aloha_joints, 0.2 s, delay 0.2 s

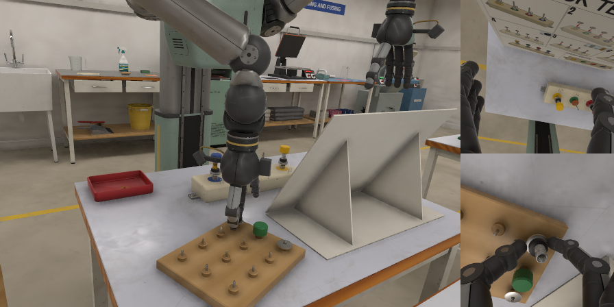R joints 95 41 -123 86 -60 5 8, 564 -311 38, 0 0 -100, -59 80 0, 23, tips 0 -21 142, 23 104 128, 0 20 146, -23 104 128. L joints 124 8 -126 73 -71 40 -119, 620 94 312, 0 0 -100, 0 -100 0, 126, tips 0 76 145, 23 -74 147, 0 -74 147, -23 -74 147. Torso joints 787. Base. Camera 982 -713 357, -71 63 -30, 65 76 7
[2.156, 0.146, -2.203, 1.283, -1.231, 0.700, -2.072, 1.00, 0.000, 0.076, 0.145, 0.023, -0.074, 0.147, 0.000, -0.074, 0.147, -0.023, -0.074, 0.147, 1.651, 0.722, -2.150, 1.497, -1.042, 0.094, 0.147, 0.18, 0.000, -0.021, 0.142, 0.023, 0.104, 0.128, 0.000, 0.020, 0.146, -0.023, 0.104, 0.128, 0.787, 0.000, 0.000, 0.000]

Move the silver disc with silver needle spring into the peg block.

[2.156, 0.146, -2.204, 1.282, -1.231, 0.700, -2.072, 1.00, 0.000, 0.076, 0.145, 0.023, -0.074, 0.147, 0.000, -0.074, 0.147, -0.023, -0.074, 0.147, 1.650, 0.721, -2.149, 1.497, -1.041, 0.093, 0.148, 0.38, 0.000, -0.032, 0.143, 0.023, 0.104, 0.129, 0.000, 0.032, 0.146, -0.023, 0.104, 0.129, 0.787, 0.000, 0.000, 0.000]
